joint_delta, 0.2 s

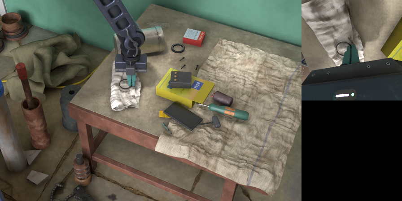R joints -9 81 -11 78 28 24 -66, 904 -55 24, -1 0 -100, 74 -67 0, 2. Camera 172 -1022 1246, 44 51 -74, 76 -65 0

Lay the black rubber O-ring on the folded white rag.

R501500501501500498499513
